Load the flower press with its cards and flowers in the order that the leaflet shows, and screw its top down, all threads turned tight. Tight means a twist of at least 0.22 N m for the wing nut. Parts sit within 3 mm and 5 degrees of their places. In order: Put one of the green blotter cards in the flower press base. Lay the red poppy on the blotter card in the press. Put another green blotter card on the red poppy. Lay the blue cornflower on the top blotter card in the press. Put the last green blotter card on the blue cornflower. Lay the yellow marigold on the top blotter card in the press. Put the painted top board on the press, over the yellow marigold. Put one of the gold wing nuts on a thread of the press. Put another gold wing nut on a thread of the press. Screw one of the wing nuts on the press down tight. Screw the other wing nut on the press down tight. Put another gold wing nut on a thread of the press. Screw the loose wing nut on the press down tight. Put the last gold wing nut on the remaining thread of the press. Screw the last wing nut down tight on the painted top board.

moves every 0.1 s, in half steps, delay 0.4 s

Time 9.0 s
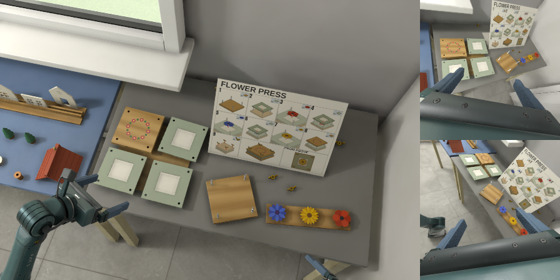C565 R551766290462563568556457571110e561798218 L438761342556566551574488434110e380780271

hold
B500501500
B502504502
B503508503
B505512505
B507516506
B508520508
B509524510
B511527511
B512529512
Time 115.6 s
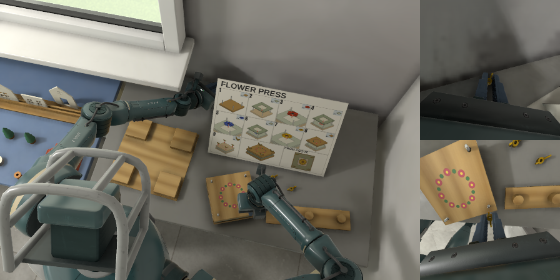C565 R535820346500600500600500510012e571742283 L509834468559548565574501432012e419772400

L477484472516502516500
L474482469515502517500
L474480469515502517500
L474480469516502516500
L475482467512502514500
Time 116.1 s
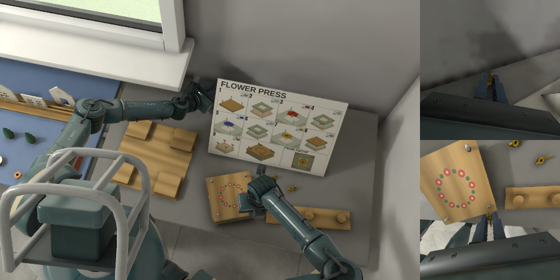C565 R535820346500600500600500510012e571742283 L505831464556547568572512432012e414770401

L475482461509502511500e476480509
L473484452504502508500
L470486442
L468486435496502501500
L469486432494502500500
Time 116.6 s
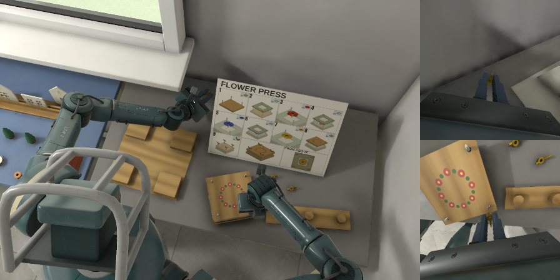C565 R535820346500600500600500510012e571742283 L499826455551546573568531433012e406766404

L470486430494502500500
L470486428492502498500
L472486422492500493500
L474484416491500489500
L478484411490502486500
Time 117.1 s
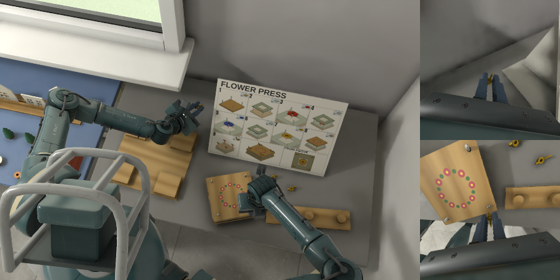C565 R535820346500600500600500510012e571742283 L490821436551549571565531431012e395763405

L480484410488502486500
L489486408487506488500e489510494
L498488407489510488500e499512496
L512494409492516491500
L522500410494522494500
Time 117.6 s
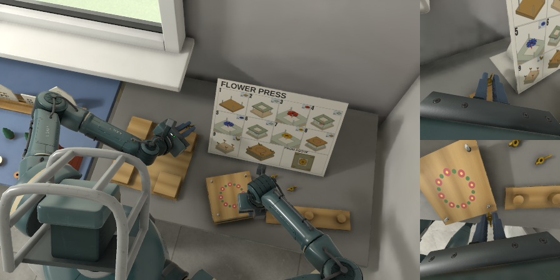C565 R535820346500600500600500510012e571742284 L484817414557550566567518428012e387765403

L526502410494526494500
L527500408494526494500
L528500410494526494500
L526502416494526494500
L525508434495520496500
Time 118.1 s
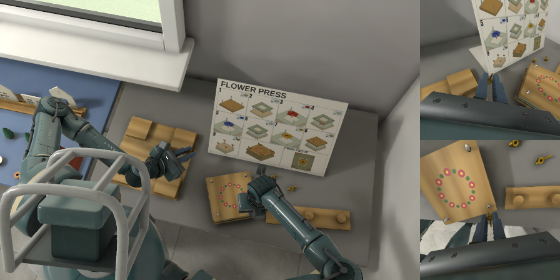C565 R535820346500600500600500510012e571742283 L487816392568550554558508419012e388768402

L525512455497514497500
L519514479
L512512495
L506508502
hold
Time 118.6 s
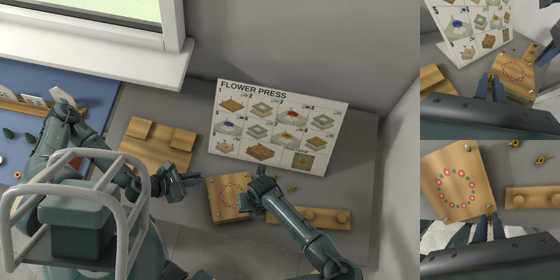C565 R535820346500600500600500510012e571742283 L494817371580548536540501408012e394774400

hold
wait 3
L503500503
L507502504
L511502506
L511502506
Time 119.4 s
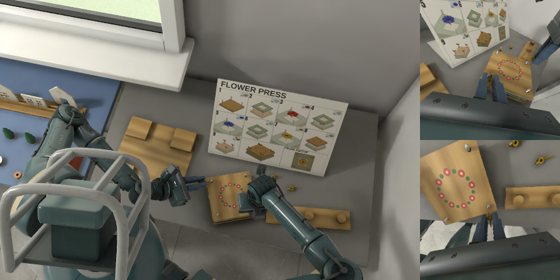C565 R535820346500600500600500510012e571742283 L497819370581548534538501408012e397776399

L511500504
L510500503
L509502505
L509502505
L511502506
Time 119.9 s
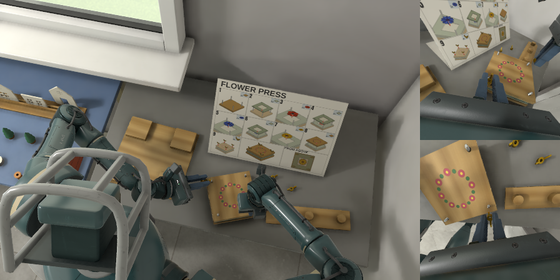C565 R535820346500600500600500510012e571742283 L499819371581548534538501408012e398776399

L511502506
L509504505
L508504502
L506506500
L504510499e506498502
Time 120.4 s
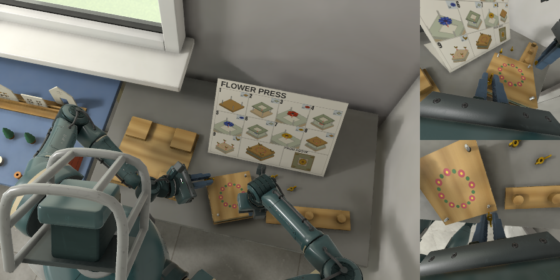C565 R535820346500600500600500510012e571742283 L502820373581548534538501408012e400776400

L500512500
L499510502
L500510500
L500510500
L500510500
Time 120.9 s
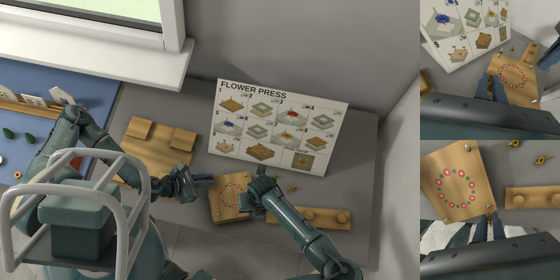C565 R535820346500600500600500510012e571742283 L503821373581548534538501408012e402776399

L500500500
hold
hold
hold
hold
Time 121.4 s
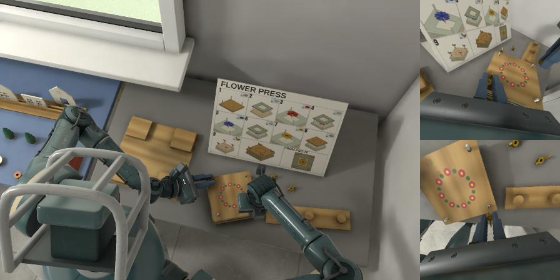C565 R535820345500600500600500510012e571742284 L503823373581547534538501408012e402777399

hold
L500500500500502500515
hold
L500500500500500500500
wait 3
L500496500
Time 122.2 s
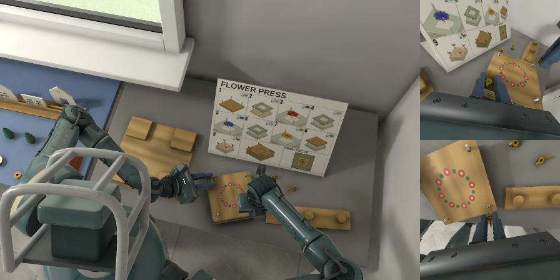C565 R535820346500600500600500510012e571742283 L503823373581548533538501407027e401776399

L498490499
L497482495
L500474487500502500500
L507474473500504500540
L514482450499506502540
L520492431499506502540
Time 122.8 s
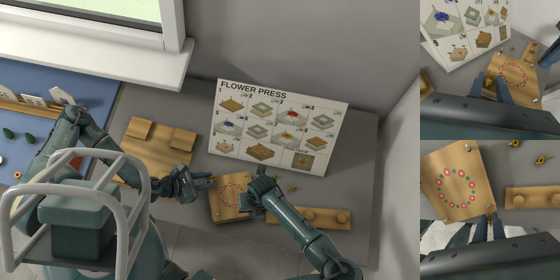C565 R535820346500600500600500510012e571742283 L503821373581548533538501407027e401776400

L525498420499508502540
L526500418500510500540
L526500416497510501540
L525502422497510501540
L524508432499508502538
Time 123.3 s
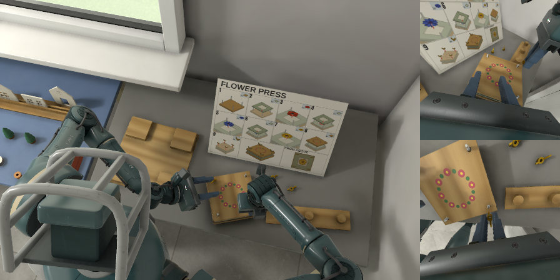C565 R535820346500600500600500510012e571742283 L505817363582549530534501406045e408777398

L516516450500506500500
L509524471500504500500
L502528488
L501524496
L500514500
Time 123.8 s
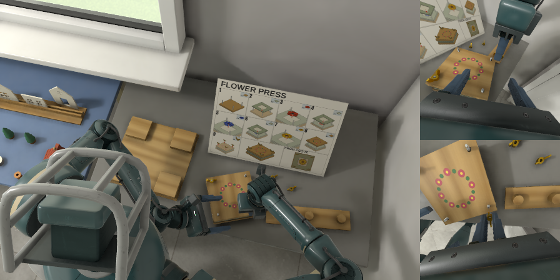C565 R535820346500600500600500510012e571742284 L513818343584550523526500404090e422785390

hold
hold
hold
R499500502
R501500504 L500500500
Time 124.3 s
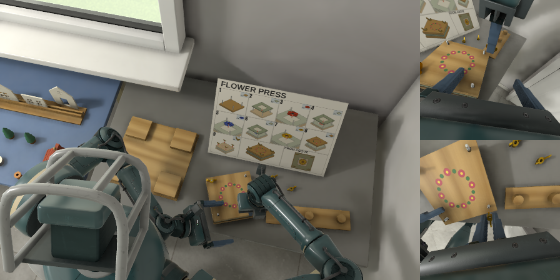C565 R535820346500600500600500510012e571742283 L514823339584550521525500403110e424788387

R500500508
R499502510
R501502511
R501500511
R501500511
R499500510
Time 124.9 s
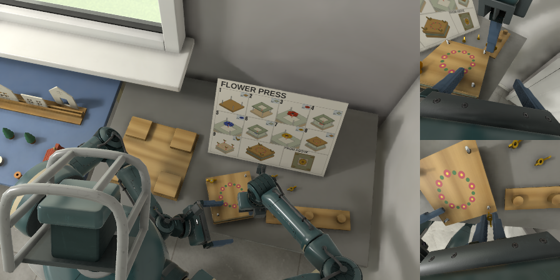C565 R535820347500600500600500510012e571742285 L514823339584550521525500403110e424788387

R499502510
R501502511
R500502506
R499504502
R499508497
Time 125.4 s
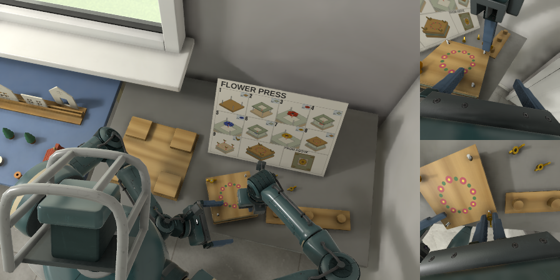C565 R535820349500600500600500510012e571742287 L514823339584550521525500403110e424788387

R501510498
R501510498
R500510500
R500510500
R500510500
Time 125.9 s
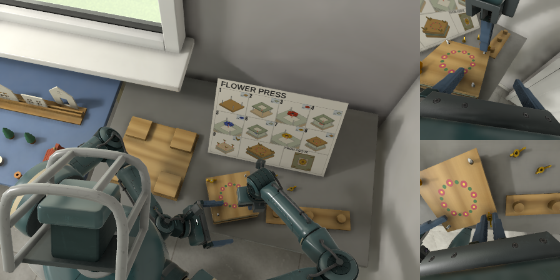C565 R535822350500600500600500510012e570743288 L514823339584550521525500403110e424788387

R500510500
R500510500
R500500500
hold
hold
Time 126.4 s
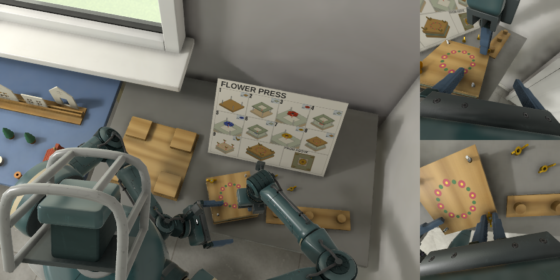C565 R535824350500600500600500510012e570744288 L514823339584550521525500403110e424788387

hold
hold
hold
L499500497
L497502497500502500500
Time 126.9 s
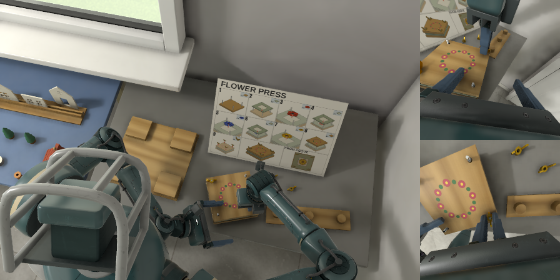C565 R535824350500600500600500510012e570744288 L514823339584550521525500403110e424788387

L497506497
L498510499
L500512500
L500510500
L500512500
L500516500
L498518499
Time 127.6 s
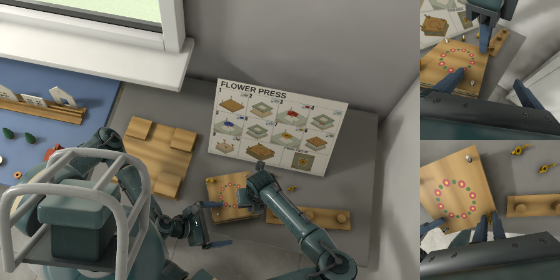C565 R535824350500600500600500510012e570744288 L513825338584550521524500403110e423788387

L498518499
hold
hold
hold
R500500500500506500507 L496520499
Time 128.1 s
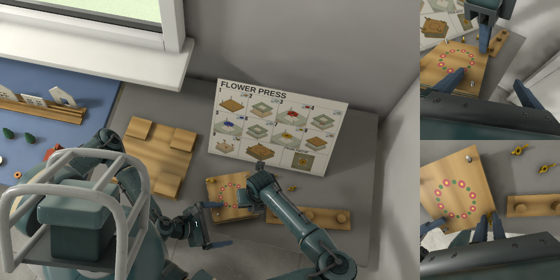C565 R535824350500600500600500510012e570744288 L514825338585548522524502403110e423789386

R500500500500516500500
R500500500500536500500 L496522499
R500500500500556500500 L497522501
R500500500500580500500
R500500500498600499500
R500500500498610499500e501504498 L496522499
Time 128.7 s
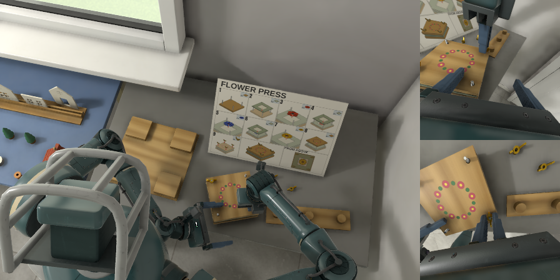C565 R535824350501600500600499505012e570745288 L514825338585547522524503403110e423789386

R500500500498612499500
R500500500500612500500
R500500500501612498500
R500500500498612499500
R500502500498612499500e497508501
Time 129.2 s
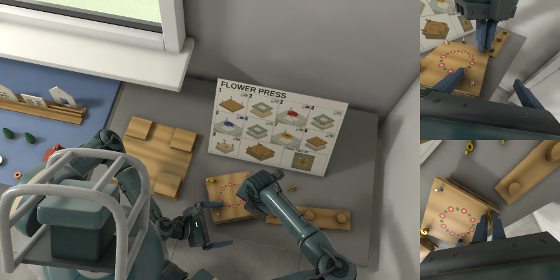C565 R535824350500600500569500427012e570747287 L514825338585547523524504403110e423789386

R499502502500612500500
R499502502500612500500
R499502502500612500500
R499502502500612500500e497510501
R499502502500612500500
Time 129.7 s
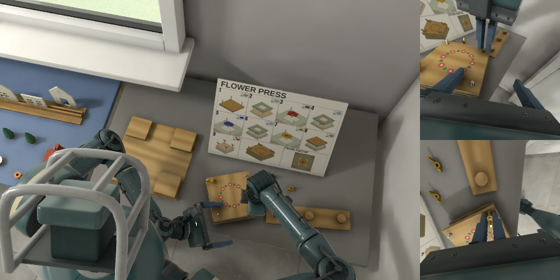C565 R535824350500600500484500401012e570750286 L514825338585547523524504403110e423789386

R501502503500612500500
R501502503501612498500
R501502503501612498500e499508497
R501502503501612498500
R501502503500612500500
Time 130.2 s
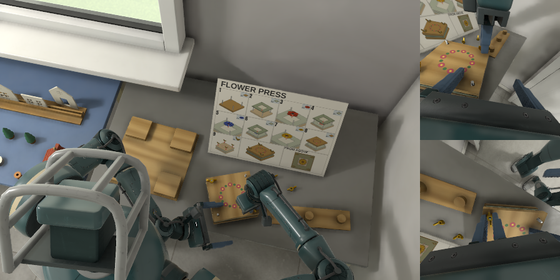C565 R535824350500600500404500472012e569754285 L514825338585547523524504403110e423789386

R501502503500612500500
R502502501501612498500e500510494
R502502501501612498500
R502502501501612498500
R502502501500614500500
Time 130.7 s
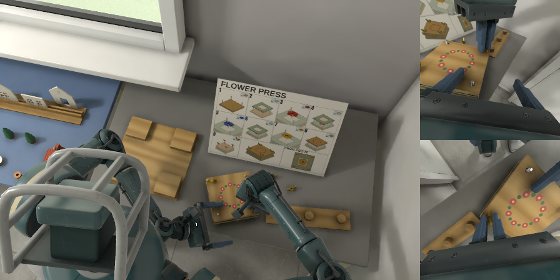C565 R535824350500600500419500559012e569756284 L514825338585547523524504403110e423789386

R502502501500608500500e497512497
R502502501500588500500
R502502501498562499500
R502502501498532499500
hold
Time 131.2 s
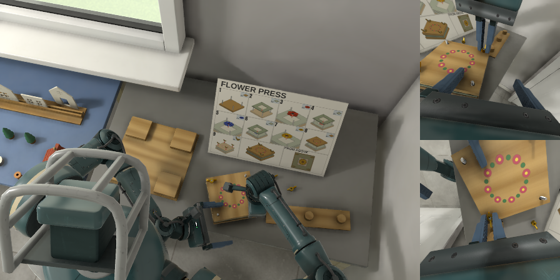C565 R535824350500600500519500598012e568761283 L514825338585547523524504403110e423789386

R502502501500502500500
hold
hold
R502502501500480500532
R502502501500454500500
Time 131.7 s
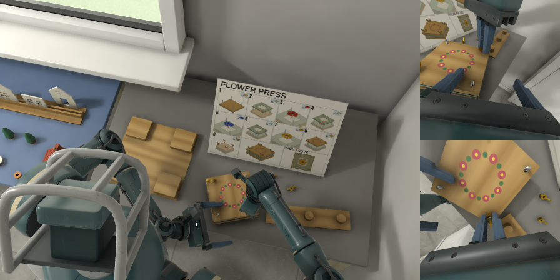C565 R535824350500600500554500584012e568762282 L514825338585547522524504403110e423789386

R502502501500424500500
R502500501500404500500e505480506
R499500502499392502500
R501500503499390502500
R499502502499388502500
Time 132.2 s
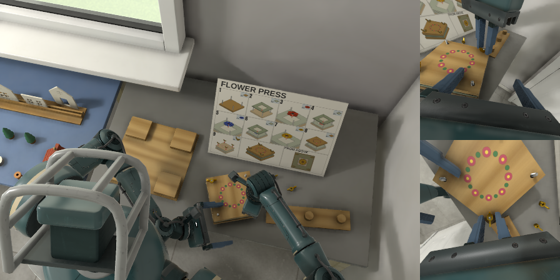C565 R535824350500600500526500597033e568761283 L514825338585547523524504403110e423789386

R500500500499388502500
R500502500499390502500e502484507
R502502501499390502500
R501500503500388500500
R499500502500388500500
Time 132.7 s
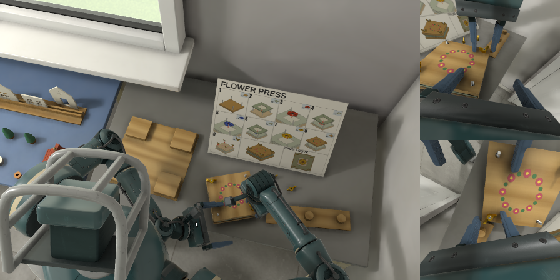C565 R535824350500600500433500574044e569757284 L514825338585547523524504403110e423789386

R499502502499390502500e503484505
R500502500499390502500
R502500501499388502500
R502500501499388502500
R500502500499390502500e503484503
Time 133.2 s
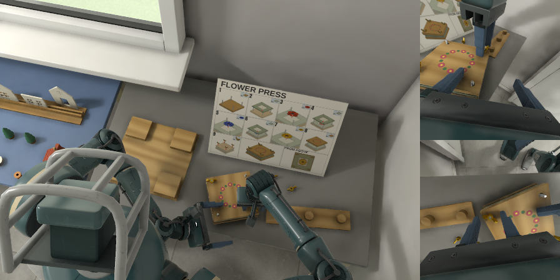C565 R535824350501600500402500482044e569753285 L514825338585547523524504403110e423789386

R500502500499390502500
R501500503500390500500
R501500503502388501500
R500502500499388502500
R501502498499390502500e501486504
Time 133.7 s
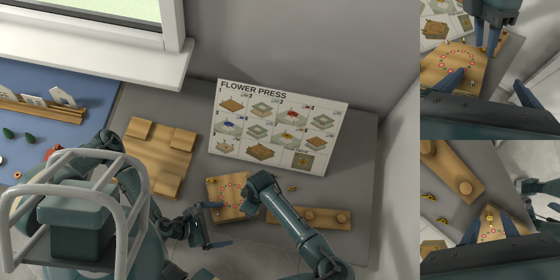C565 R535824350500600499463500407044e570750286 L514825338585547523524504403110e423789386

R502500501499390502500
R502500501499388502500
R502502501500388500500
R502502501502390501500e501484503
R501500503501390503500
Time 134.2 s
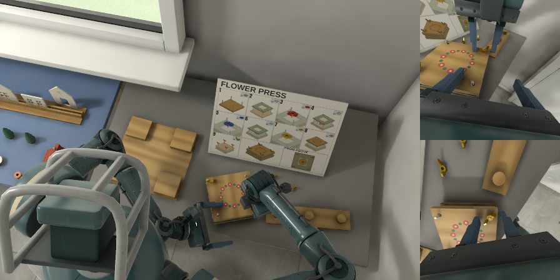C565 R535824350500600500559500419044e570747287 L514825338585547523524504403110e423789386

R501500503499394502500
R502502501499414502500
R500502500500442500465
R500502500500488500500
R500500500500532500500
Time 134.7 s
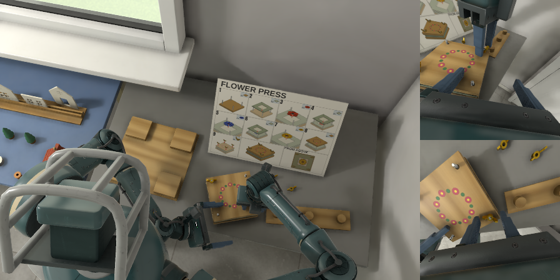C565 R535824350500600500600500497044e570745288 L514825338585547523524504403110e423789386

R502502501500572500500
R502502501500598500500e501502498
R500502500498608499500
R500502500498610499500
R500502500500612500500
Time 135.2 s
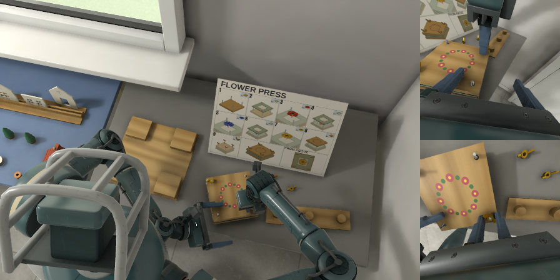C565 R535824350501600500599499513020e570745288 L514825338585547523524504403110e423789386

R500502500501612498500
R500502500499612497500
R499502502498612499500e500504500
R499502502500610500500
R502502501500610500500
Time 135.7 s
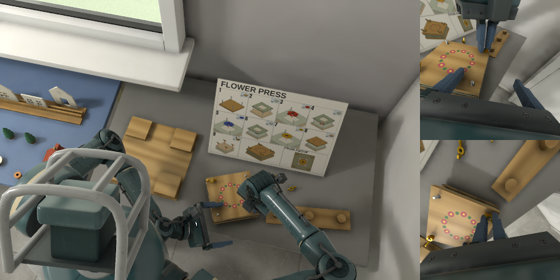C565 R535824350500600500558500418012e570748287 L514825338585547523523504403110e423789386

R502502501500612500500
R502502501498612499500
R502502501498610499500
R502502501499610497500e498508499
R502502501501612498500
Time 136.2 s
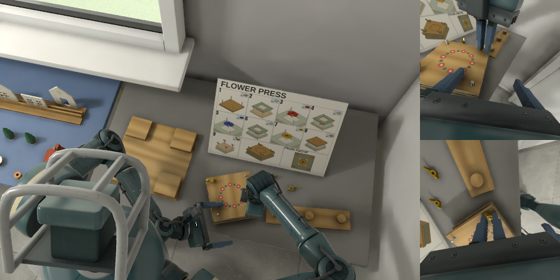C565 R535824350500600500471500404012e570750286 L514825338585547523523504403110e423789386

R502502501501612498500
R502502501500612500500e499510497
R502502501500612500500
R502502501498612499500
R502502501498610499500
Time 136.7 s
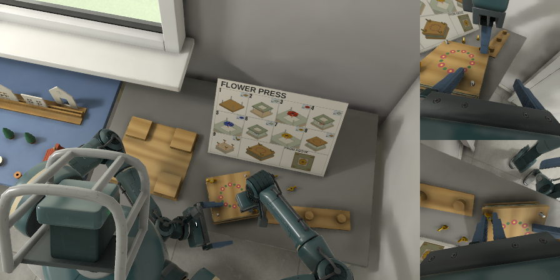C565 R535824350501600500401501484012e569754285 L514825338585547522524504403110e423789386

R502502501501610498500
R502502501501612498500e497510497
R502502501501612498500
R502502501500610500500
R502502501500610500500e497514497
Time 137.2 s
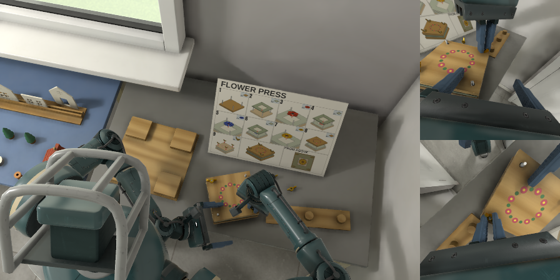C565 R535824350500600500434500575012e569757284 L514825338585547522523504403110e423789386

R502502501501608498500
R502502501499588497500
R502502501500560500500
R502502501500532500500
hold
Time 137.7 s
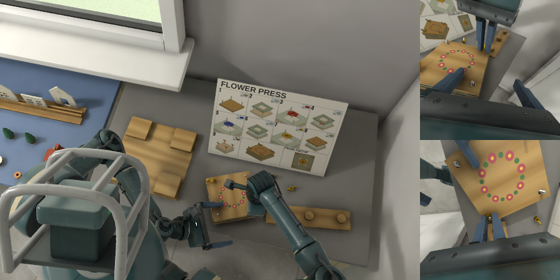C565 R535824350500600500519500598012e568760283 L514825338585547523524504403110e423789386

hold
hold
R502502501500480500533
R502502501500454500500e503488503
R501502503499424502500
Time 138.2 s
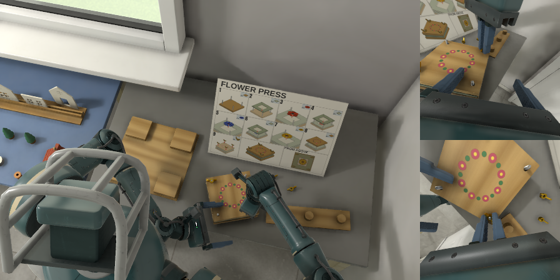C565 R535824350500600500555500584012e568762282 L514825338585547523524504403110e423789386

R499500502499402502500
R499500502499392502500
R500500500500390500500e505482506
R502500501500388500500
R500502500499388502500
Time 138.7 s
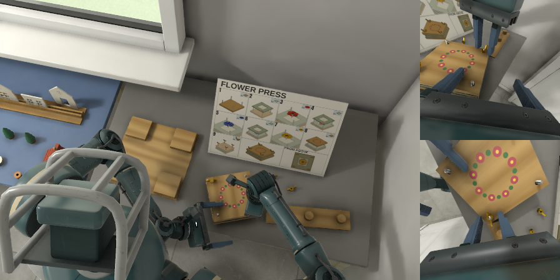C565 R535825350500600500517500599039e568760283 L514825338585547523524504403110e423789386

R500502500499388502500
R501502503499388502500e502484507
R501500503499388502500
R499500502499388502500
R500502500499390502500
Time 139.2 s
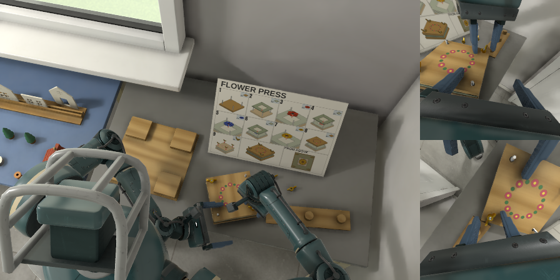C565 R535825350500600500419500559045e569757284 L514825338585547523524504403110e423789386

R500502500500394500500e503484505
R500500500500414500500
R499500502500442500465
R501502503500488500500
R502502501500532500500
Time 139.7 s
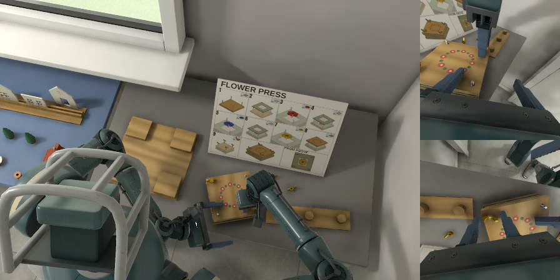C565 R535825350500600500407500463045e569753285 L514825338585547523524504403110e423789386

R502500501500572500500
R502502501500598500500
R502502501500610500500e499508497
R502502501500612500500
R502502501500612500500
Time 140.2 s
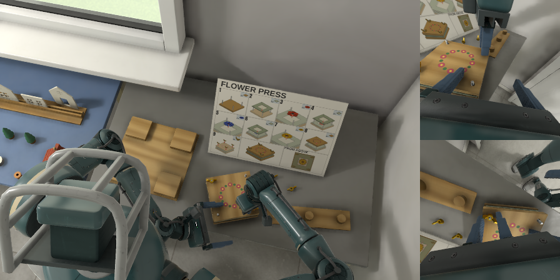C565 R534825350500600500410500457023e570752285 L514825338585547523524504403110e423789386

R502502501498612499497
R500502500499612497500
R500502500501612498500e497512497
R500502500501610498500
R500502500500612500500
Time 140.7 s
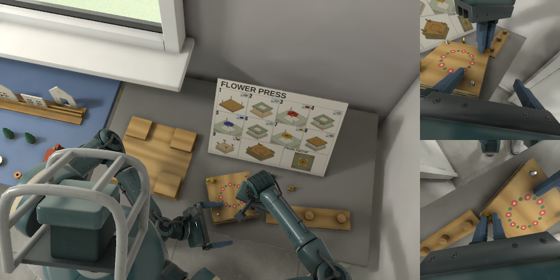C565 R535824350500600500420500561012e569756284 L514825338585547523524504403110e423789386

R500502500500612500500e497512497
R502502501500608500500
R502502501500586500500
R501502503501560498500
R501502503500532500500
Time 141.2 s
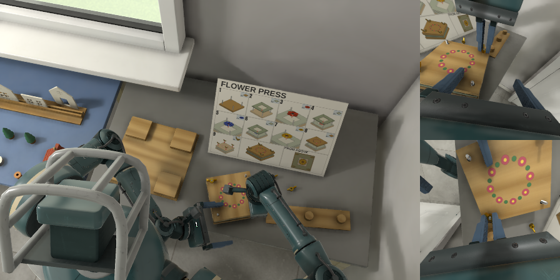C565 R535825350500600500510500600012e568760283 L514825338585547523524504403110e423789386

R501502503500512500500
hold
hold
R501502503500478500533
R501502503500454500500
